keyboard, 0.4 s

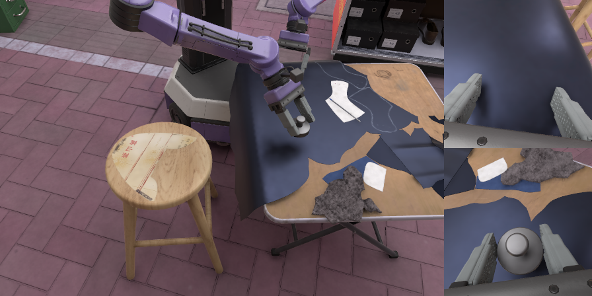R 212 642 617, 51 69 -51, -70 0 -71, 58. L 216 692 918, -22 72 -66, -95 0 32, 94. Camera 712, 0 77 64, 100 0 0

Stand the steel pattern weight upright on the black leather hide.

R> d6 f35 w40 q2 x10
